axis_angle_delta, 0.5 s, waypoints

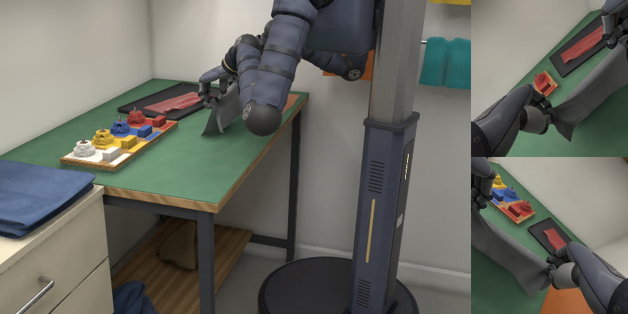R 437 -44 116, 9 2 -100, 93 35 9, 0, tips 16 52 119, 22 61 126, 3 54 124, -12 51 122, -27 53 110. L 386 161 110, 8 2 -100, -99 -11 -8, 0, tips 17 -45 121, 19 -59 125, 3 -46 124, -13 -48 121, -27 -50 110. Base. Camera -579 1457 596, 52 -76 -38, -83 -56 0

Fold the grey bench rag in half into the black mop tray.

right position: 1.6 0.0 3.5; rotation: 0.29 -0.89 -0.36 3.4; thumb: 0.4 2.5 -1.7; index: -0.3 -2.7 -1.2; middle: 0.1 -0.8 -0.5; ring: 0.0 0.1 0.0; little: 0.0 0.1 0.0
left position: 2.1 0.0 3.7; rotation: 0.21 -0.93 -0.31 3.7; thumb: 0.4 -3.3 -2.0; index: 0.1 2.5 -1.1; middle: 0.2 1.1 -0.5; ring: 0.0 0.0 0.0; little: 0.0 0.0 0.0
base: 0.0 0.0 0.0
